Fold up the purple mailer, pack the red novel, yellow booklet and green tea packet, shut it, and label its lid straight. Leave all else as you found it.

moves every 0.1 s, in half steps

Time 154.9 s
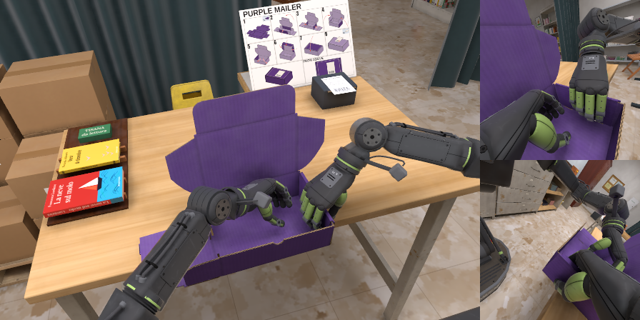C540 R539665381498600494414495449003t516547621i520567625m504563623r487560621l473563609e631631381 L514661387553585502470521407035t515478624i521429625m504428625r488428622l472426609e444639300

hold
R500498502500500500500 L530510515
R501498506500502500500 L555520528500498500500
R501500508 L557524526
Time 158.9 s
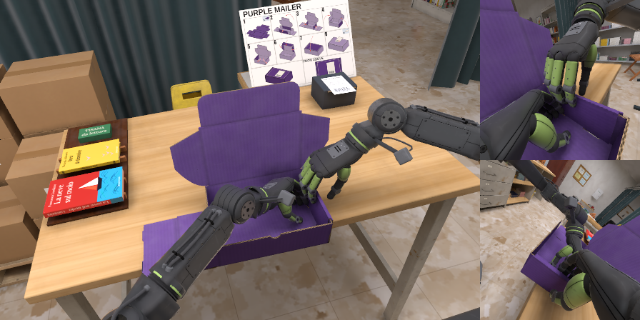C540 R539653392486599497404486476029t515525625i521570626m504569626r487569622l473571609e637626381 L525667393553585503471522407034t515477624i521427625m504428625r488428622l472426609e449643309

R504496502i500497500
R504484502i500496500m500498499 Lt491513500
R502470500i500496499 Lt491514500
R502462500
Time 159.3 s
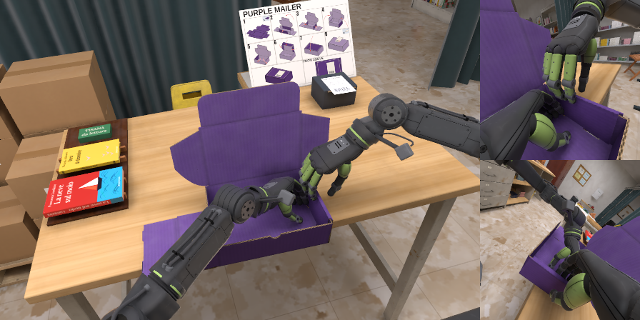C540 R539649392487599496404486476028t515525625i521569626m504569625r487569622l473571609e637625381 L525667393553585503471522407034t515477625i521428626m504428625r488428622l472426609e449643309

R504464500i500496499
R508480501 Lt492514499i501497500
R512498501i500501500m500501500
R510512501i500502500
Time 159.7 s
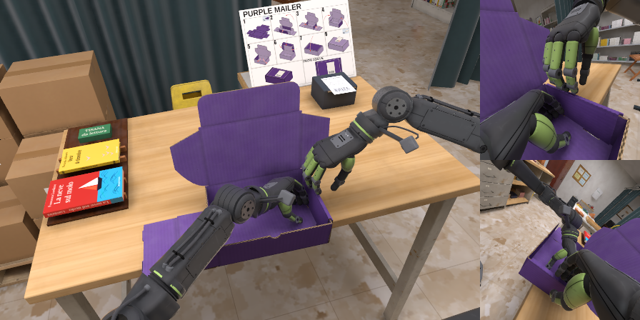C540 R541647392487599497404486476027t515525625i521566625m504568625r487569622l473571609e637623381 L525667393553585503471522407036t515479624i521428625m504428625r488428622l472426609e449643309

R504516500
R502520498 Lt498502501i500501500m500501500
R502524500i500502501 Lt500495499i500504499m500502499
R502532500m500500501 Lt501492499i500505499m500503499
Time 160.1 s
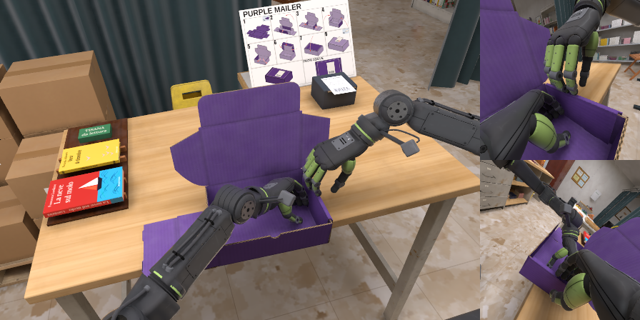C540 R540648392485599497404484476027t515525625i520566624m504568625r487569622l473571609e638625380 L525667393553585503470521407031t515476623i521431625m504429625r488427622l472426609e449643309

R502538500i501503501
R502538500 L502508500t499504502i500497501m500498501
Ri501504502m500501501 Lt499506502
R502538500
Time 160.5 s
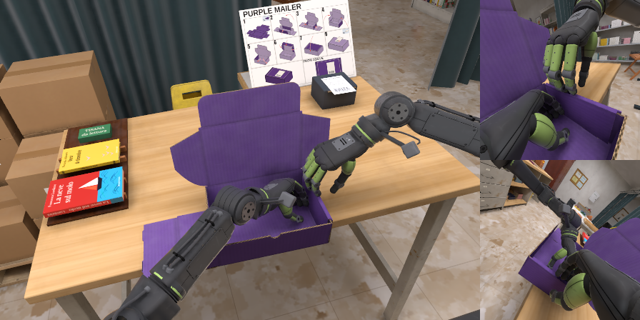C540 R540648392483598497404483476027t515525625i521566624m504567624r487569622l473571609e639626380 L525667393553585503470522407028t515472624i521429625m504428626r488428621l472426609e449643309

Ri501505503m499502502 Lt499508501i500498500
Lt499509501i500499500
Ri501506502 Lt499510501
Lt499511501
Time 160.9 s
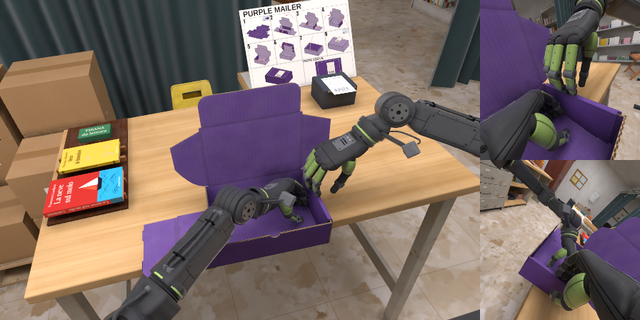C540 R540648392483598496404482476027t515525625i521566625m504568625r487569622l473571609e639626380 L525667393553585503470522407030t516474624i521429625m504428626r488428621l472426609e449643309

Ri501506502m500501501 Lt499511501i500499500
Ri501507502 Lt499511501
R502528500e498498500 Lt498511501i500498500r499499501
R502512500e496488502 Lt498512501
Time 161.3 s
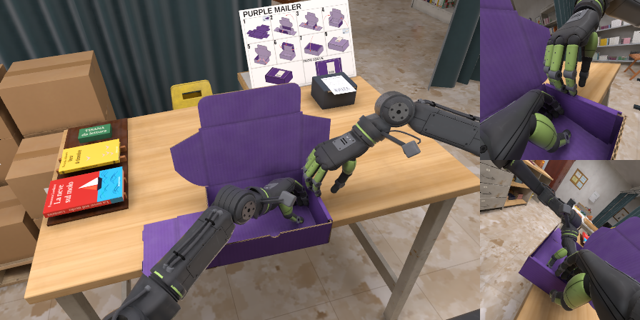C540 R541648392483599496404483476028t515525625i521568626m504570626r487569622l473571609e639625380 L525667393553585503470522407033t516477624i521429625m504428626r487428622l472426609e449643309

R500496498i501507501
R500480498 Lt497511501
R500474498i500497499 Li501498500
R500482498i499495499m500499500
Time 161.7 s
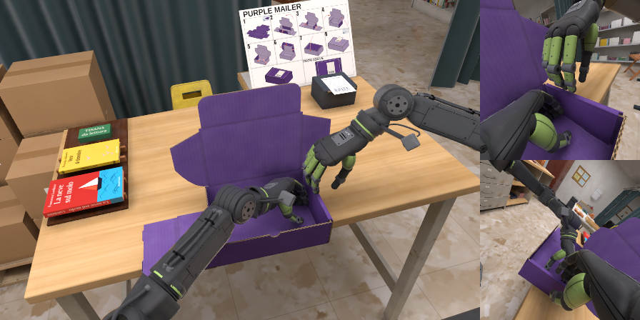C540 R541645392486599496404486476030t515525625i522572626m504569626r487569622l473571609e637622381 L525667393553585503470522407035t517478624i521429625m504428626r487428622l472426609e449643309

Rm500499499 Lt495510502r500498500
hold
Li500498501
R492496501504502498500t500489500i500511500m500511500r500511500l500511500 L481494488498502502500t494513500i500495501m500498500r500498500l500497500
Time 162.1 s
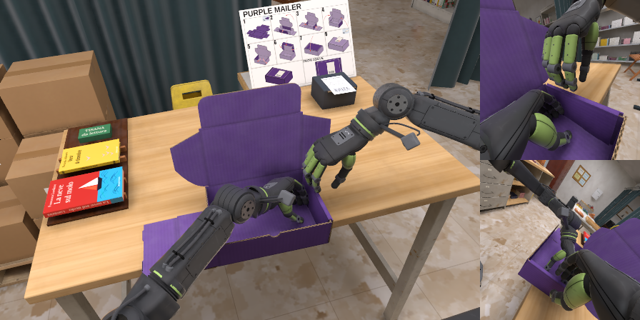C540 R540645392487599497404486476029t515525625i521569626m504569625r487569622l473571609e637622381 L525667393553585503470522407035t517478625i521428625m504428626r487426622l472426609e449643309

R476492503509506493500t500479500i500520500m500519500r500520500l500520499 L443462476500506504500t494514500i500494501
R462488502513510489500m500519500 L412436467505518514500t494511499i500497500
R456488501515512488500r500510500l500509499 L401430460511536525500t501497499i500501499
R454492501513512491500 L403434458514548533500t503492499e486460481
